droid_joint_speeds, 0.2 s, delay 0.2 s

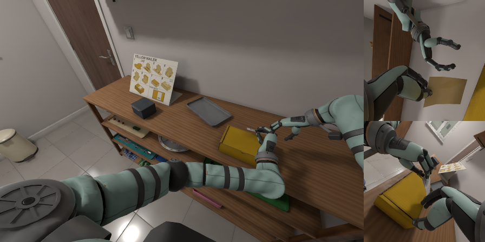R joints 61 35 -22 60 114 -106 -25, 594 -200 995, 0 0 -100, 21 98 0, 34, tips 12 16 104, 17 63 105, 4 63 106. L joints 57 -7 -64 66 92 100 -145, 559 -110 1021, 85 37 -39, -49 26 -83, 0, tips 13 -34 104, 17 -44 105, 3 -41 105. Torso joints 293. Base. Head 23 39. Camera 113 31 1427, 67 30 -68, 38 -92 -3

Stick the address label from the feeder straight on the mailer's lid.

[0.00, 0.00, 0.00, 0.00, 0.00, 0.00, 0.00, 0.57, 0.000, 0.000, 0.000, 0.000, 0.000, 0.000, 0.000, 0.000, 0.000, 0.00, -0.01, 0.00, -0.01, 0.00, 0.00, 0.00, 1.00, 0.000, 0.000, 0.000, 0.000, 0.000, 0.000, 0.000, 0.000, 0.000, 0.000, 0.000, 0.000, 0.00, 0.00, 0.00]
